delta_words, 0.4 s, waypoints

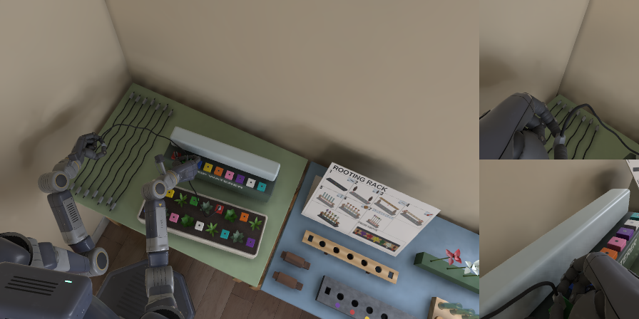R -97 1340 516, -8 67 74, 99 -1 11, 4, tips 18 33 106, 19 61 108, 6 43 72, -10 40 63, -21 39 58. L -381 1236 513, 71 61 35, 44 0 -90, 3, tips 17 -34 107, 19 -57 109, 7 -45 62, -10 -43 56, -22 -42 51. Base. Camera 1477, 8 93 36, 100 -8 0

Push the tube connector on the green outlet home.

R right 3 up 20 away 2 open 5t499498501i498503500m500501503r500500503l500500502 L right 0 tipaway 0 close 3t502483490i504518486m500500500r500501500l500500500 B501500500
